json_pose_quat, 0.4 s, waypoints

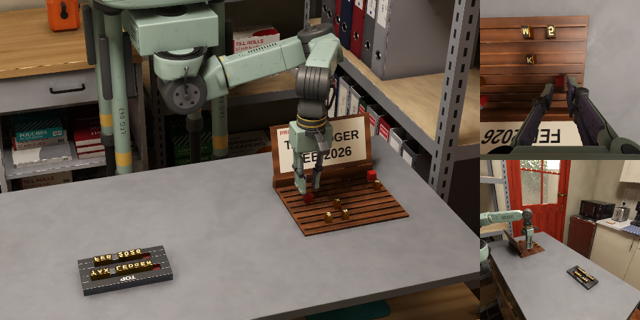R 599 184 59, 0 0 -100, -6 -100 0, 23. Base. Camera 1943 -467 998, -81 29 -51, 34 94 0
{"arm": {"position": [0.599, 0.184, 0.059], "rotation": [0.001, -1.000, 0.032, 0.001], "gripper": 0.023}, "base": [0.000, 0.000, 0.000]}

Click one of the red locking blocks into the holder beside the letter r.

{"arm": {"position": [0.600, 0.184, 0.038], "rotation": [0.001, -1.000, 0.027, 0.001]}}
